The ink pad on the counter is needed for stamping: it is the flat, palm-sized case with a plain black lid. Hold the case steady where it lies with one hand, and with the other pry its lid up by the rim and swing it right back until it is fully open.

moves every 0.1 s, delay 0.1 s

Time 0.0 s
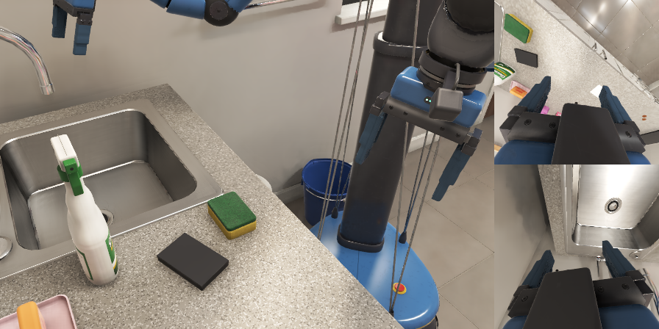C537 R393596495469594487569512428094e484574504 L549586359482598496582513444094e605560419

hold
R501500498499498502500 L499500500499499501500
R503499496498494504500 L498500500497498503500
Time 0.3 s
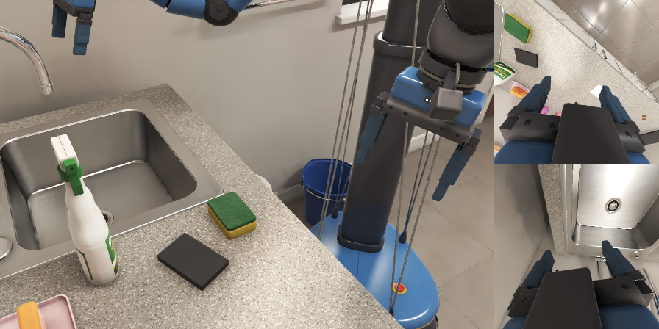C537 R393596495469594487569512429094e484574504 L549586359482598496582513444094e605560419

R507499492499488505500 L496500501496496504500
R511499487502482507500 L494500502496494504500
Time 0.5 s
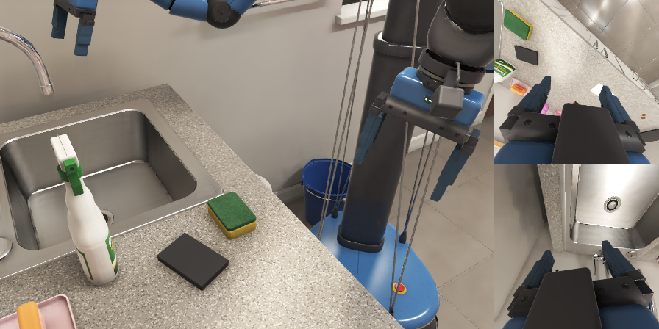C537 R394596494467593483573514433094e485576504 L549586359479598493583514446094e606562420

R516500481505475508500 L491501502497491505500
R520501476508468509500 L489503503498488505500
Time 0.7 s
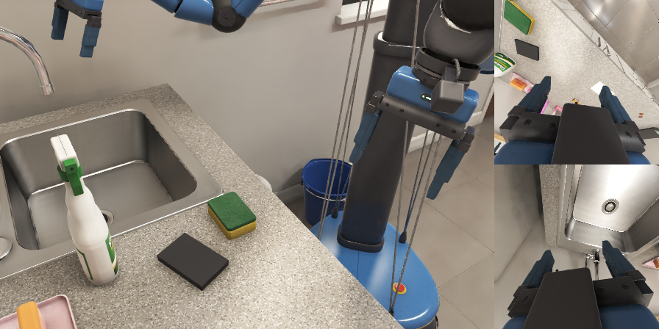C537 R397596491464591480582520446094e488578504 L547586360477597489585515450094e606564422

R524501471510463510500 L487503504499487505500
R528501466512461510500 L485503505499487506500
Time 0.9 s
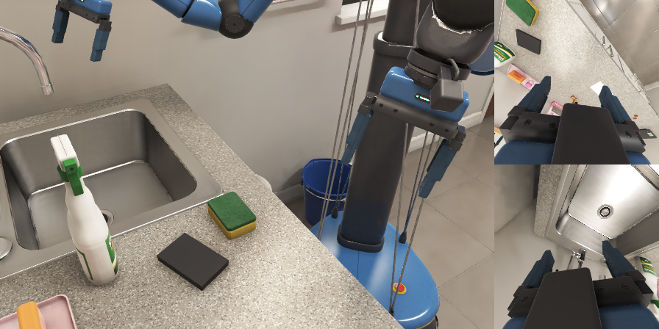C537 R402596485463590477591530471094e492581503 L544587360474596486589518459094e606565423

R531502462513461510500 L483503505500487507500
R533502461513461510500 L482503506500487507500
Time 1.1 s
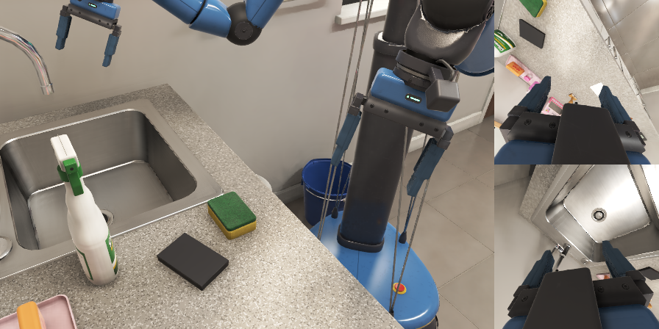C537 R409596477463589474592538502094e497584500 L541588361471594482592522468094e605567425

R534501460513460509500 L482504507500486507500
R532501460513460509500 L482504507501486507500
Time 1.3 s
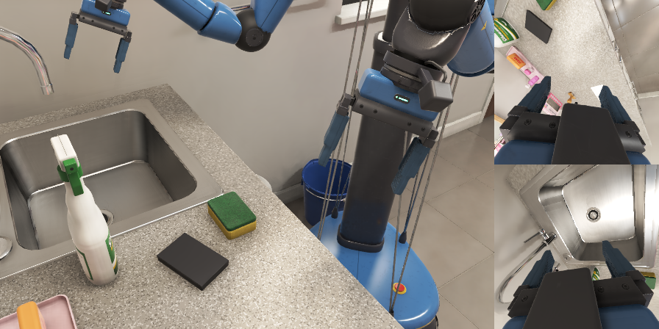C537 R416597468464589472583544534094e502587498 L536589363468593479594527478094e604568427

R531502460512460509500 L482504507501487507500
R530503460512460509500 L482504506501487507500
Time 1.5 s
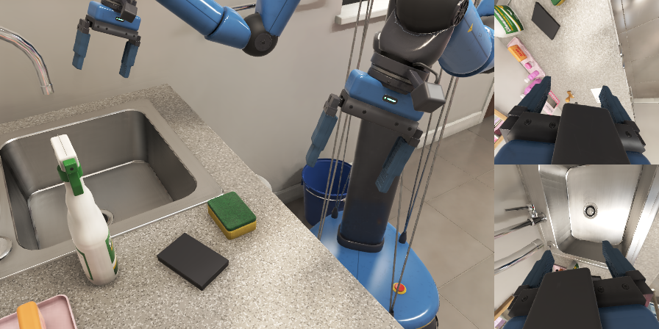C537 R424597459467590471565544561094e506589495 L532590364466591476594532488094e604569429

R529502461512460509500 L482504507502488507500
R529502461511460509500 L483504507503488507500
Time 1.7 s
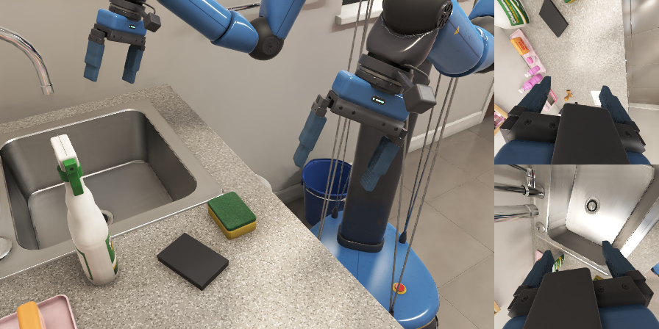C537 R430598450469590469540541582094e509590492 L528591365463589474593537498094e603570431

R528502461511460509500 L483504506502487508500
R526502462511460508500 L483504506502487508500
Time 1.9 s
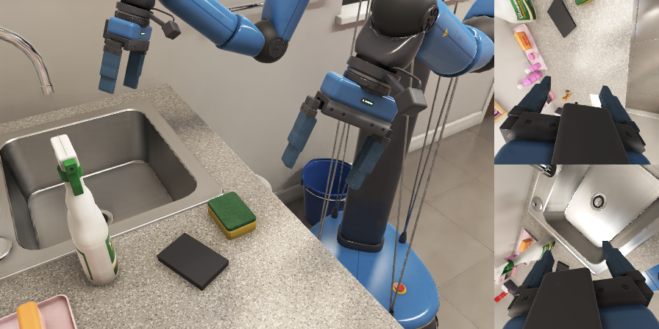C537 R437598442472591468509536593094e512591489 L524592367461588472590542508094e602570433

R525502462510459508500 L484504506503488508500
R525502462509459508500 L484503506503489508500
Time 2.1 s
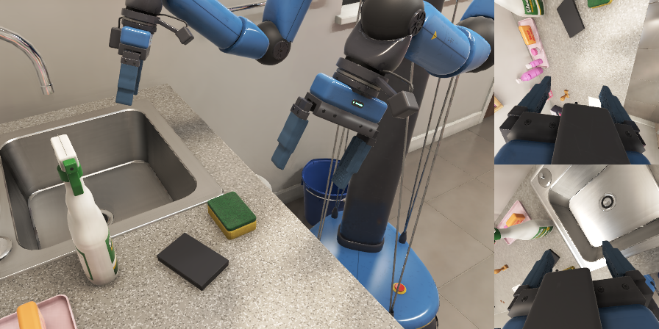C537 R443599433476592468478527594094e513591486 L520593368459586470586548517094e601571434

R524502463508459508500 L484504506503488508500
R523502463507459508500 L484504506504488508460
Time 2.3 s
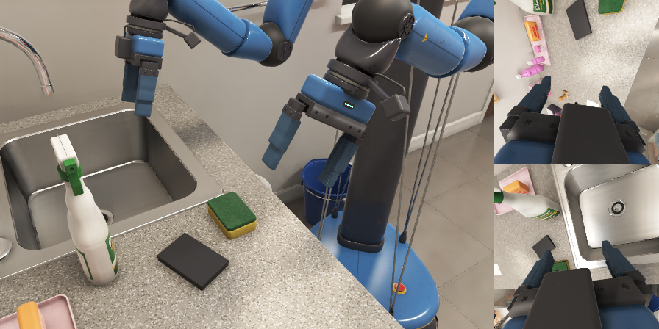C537 R448599425481593468448518583094e514590483 L517593369456584468581552526094e601571436

R522501463506459508500 L485504506504489508460
R521502463506458508500 L485504506504489508460
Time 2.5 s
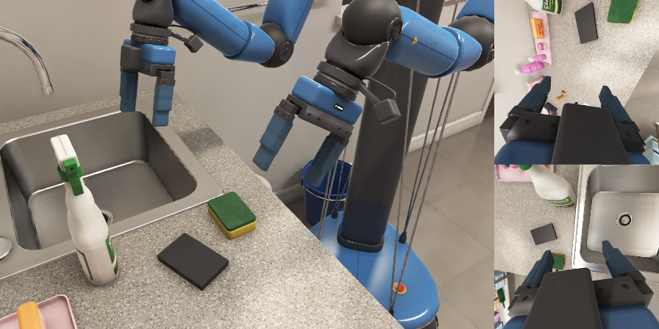C537 R454600416485593467423510563094e514589479 L513594371454582466575556535094e600572437

R519502463505458508500 L486505506505489508500
R518502464504458508500 L486504505505489508460
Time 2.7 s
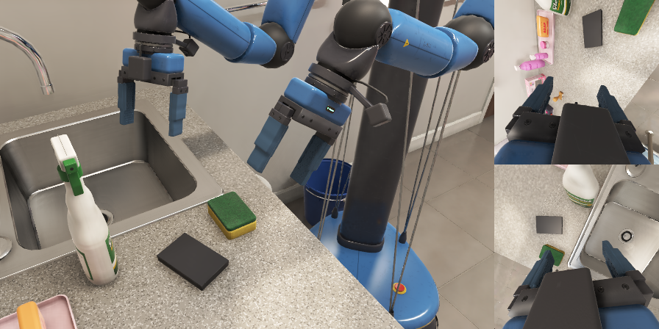C537 R458600408490594468406502535094e514587475 L510596372452580465568559543078e599572438

R517501466503458508500 L486504505505489508460
R516501468502459507500 L487503505505489508460
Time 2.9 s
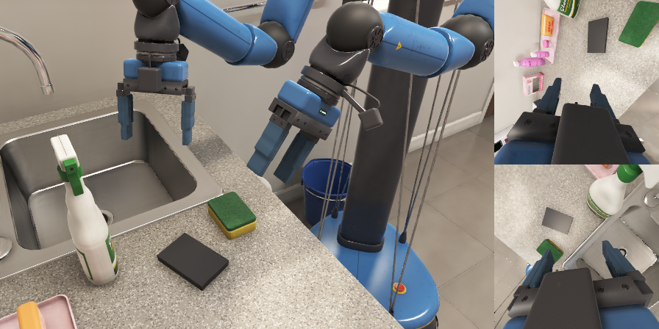C537 R462601400495595468400496503094e513585470 L507597373450579464560561551054e598572439

R513501472501462506500 L489503505505490507460
R511501476500465506500 L491503504505491507466
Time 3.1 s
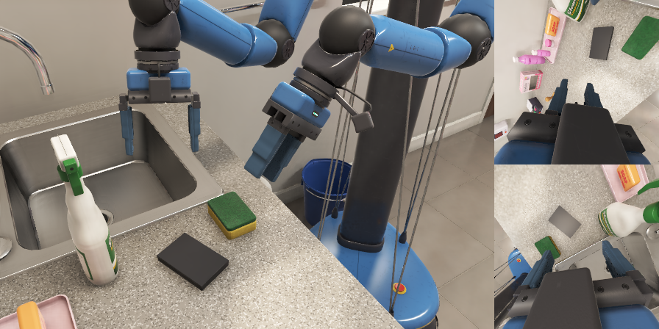C537 R466601393500595469404491472094e512583466 L504598374449577463552563559027e598572440

R509500479499469505500 L492502503504492507500
R508500482499473503500 L493502503503494506500
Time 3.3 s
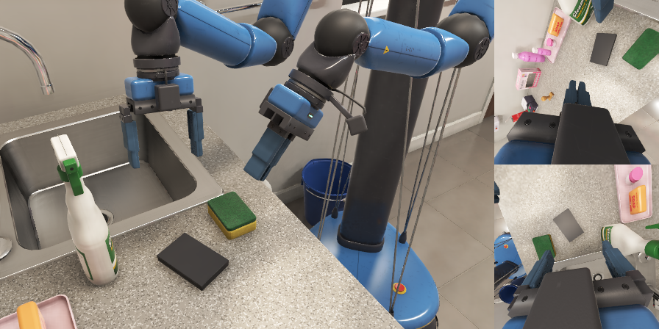C537 R467602389503595469412488454094e511581463 L502598374448576462546563563005e597572441

R507500486499478502500 L495502503502495504500
R505500489498483501500 L496501502502496504500
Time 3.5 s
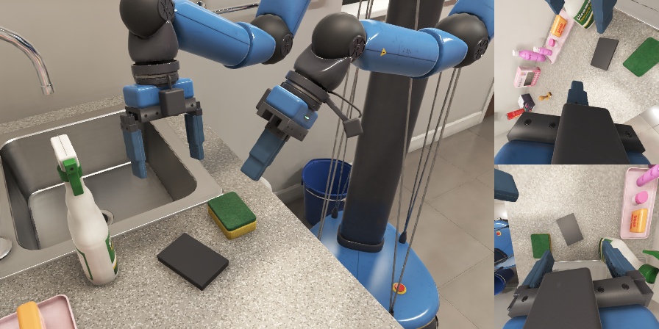C537 R470602384509595470427485433094e510578460 L500599375446574461538563567000e597572441

R504500492499488500500 L497500502502497503500
R503499495499493499500 L498500501501498502500
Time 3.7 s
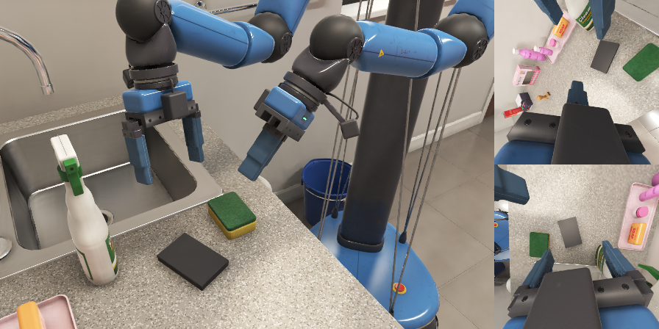C537 R470602382511595470434484426094e510577458 L499599375445574461535563569000e597572442

R502500498499496499500
R500500500500499500500
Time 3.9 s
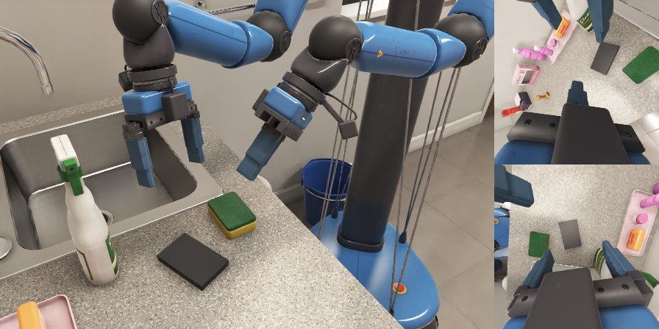C537 R471602381514594470439484422094e509576457 L499599376444573460533563570000e597572442

hold
hold
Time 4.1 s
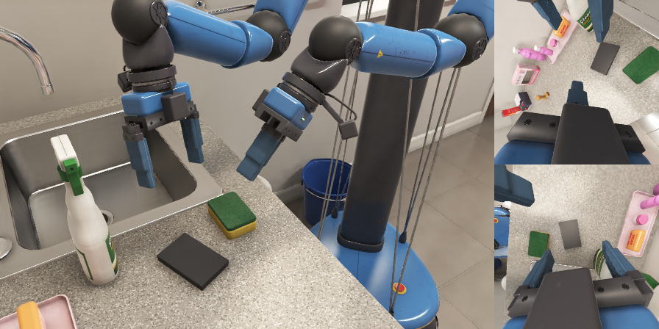C537 R471602381514595470440484422094e509576457 L499599376444573460533563570000e597572442

hold
R500502500 L500502500
R500506500e500507500 L500506500e500507500
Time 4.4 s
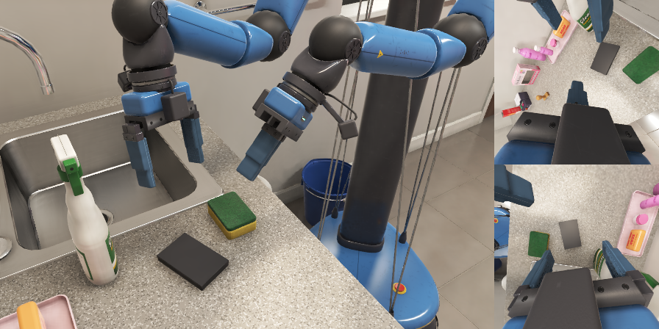C537 R471602381514595470439484422094e509576457 L499599376444573460533563570000e597572442

R500513500e500514500 L500513500e500515500
R500519500e500520500 L500519500e500520500
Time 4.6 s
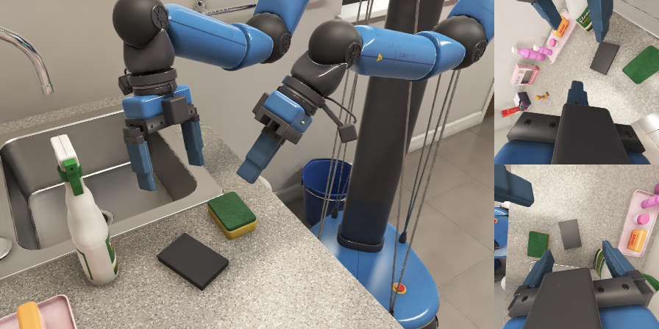C537 R471604381514595470439484422094e509577457 L499601376444573460533563570000e597573442

R500523500e501522501 L500523500e501522501
R500526500e501523501 L500526500e501522501
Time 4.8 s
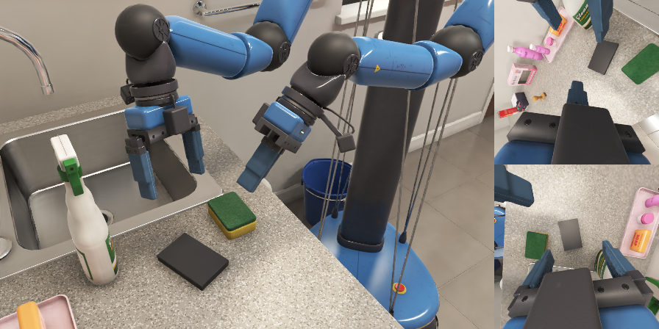C537 R471608381514595470439484422094e509581457 L499605376444573460533563570000e597578442

R500523500e501521501 L500523500e501521501
R501520501e500520500 L501520501e500520500
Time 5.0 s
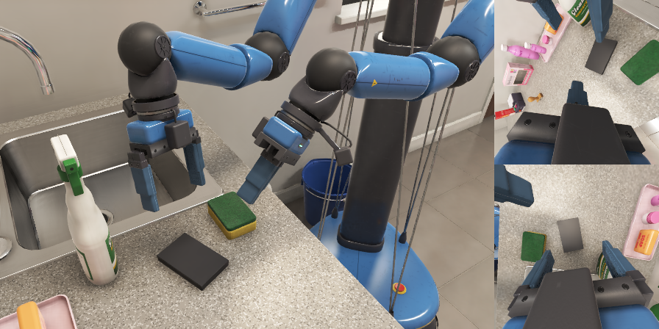C537 R471615381514595470439484422094e509586457 L499612375444573460533563570000e597583442

R501519501e500520500 L501519501e500520500
R501519500e500520500 L500519500e500520500
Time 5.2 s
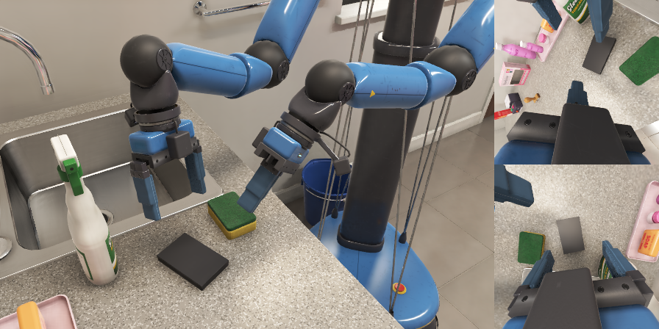C537 R471620381514595470439484422094e509591457 L499617376444573460533563570000e597587442

R500519500e500520500 L500519500e500520500
R500520500e500520500 L500520500e500520500
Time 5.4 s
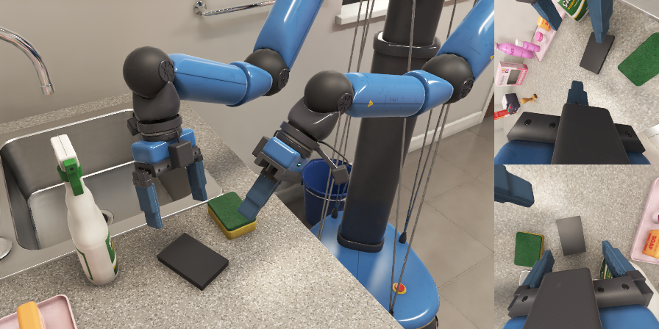C537 R471624381514595470439484422094e509595457 L499621376444573460533563570000e597592442

R500520500e500520500 L500520500e500520500
R500519500e500520500 L500519500e500520500
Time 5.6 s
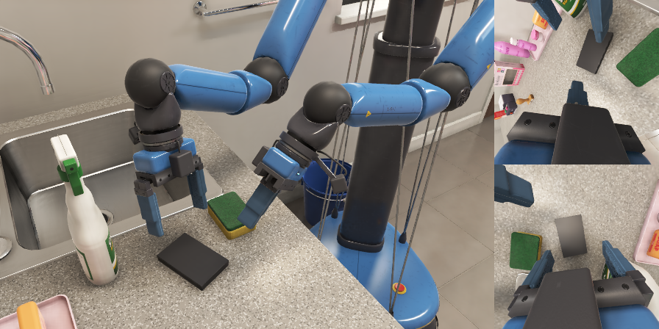C537 R471629381514595470439484422094e509600457 L499626376444573460533563570000e597596442

R500519500e500520500 L500519500e500520500
R500518501e500520500 L500518501e500520500
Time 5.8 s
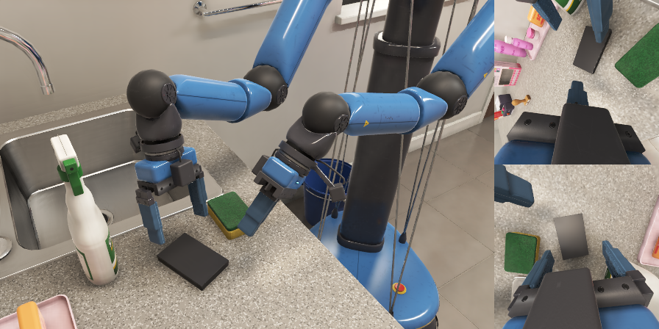C537 R471633381514595470439484422094e509604457 L499630375444573460533563570000e597601442

R500514501e499519499 L501514501e500520500
R500507500e499513499 L501508500e500513500
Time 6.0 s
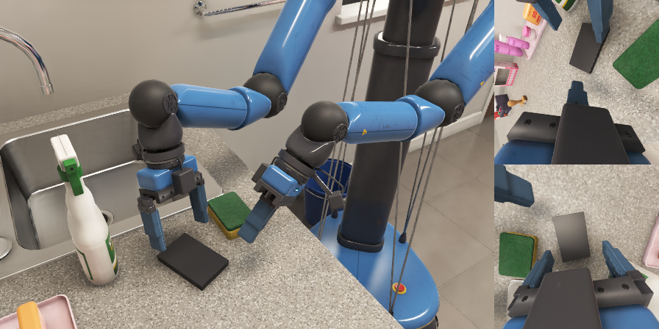C537 R471637381514595470439484422094e509609457 L499634376444573460533563570000e597605442

hold
hold
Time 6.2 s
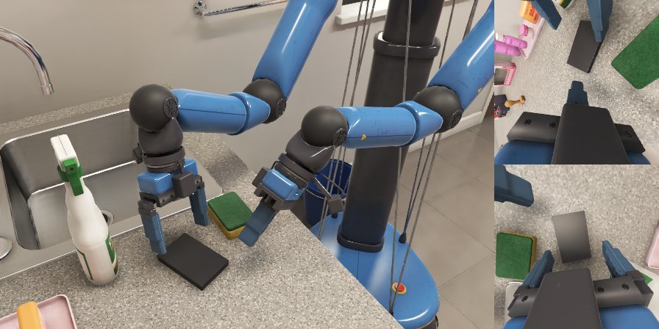C537 R471638381514595470439484422094e509612457 L499635375444573460533563570000e597609442

hold
hold
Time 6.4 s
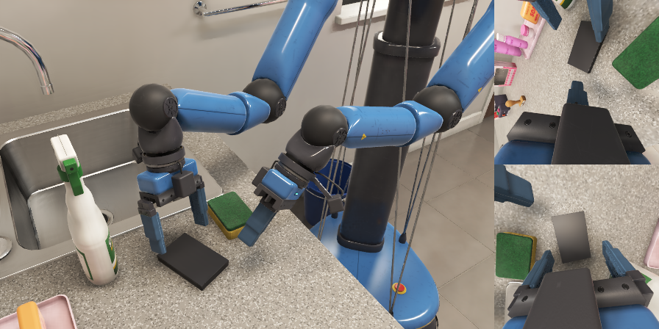C537 R471638381514595470439484422094e509612457 L499635375444573460533563570000e597608442

hold
R501504499503500499492 L496506496
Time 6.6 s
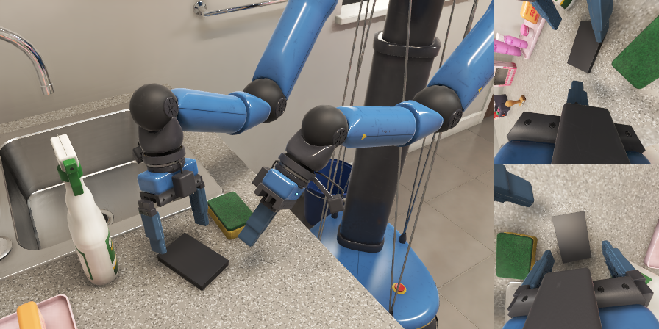C537 R471638381514595470439484422094e509612457 L499635376444573460533563570000e597608442

R503507499506500499500 L493512492
R504510497507500500500 L490518489
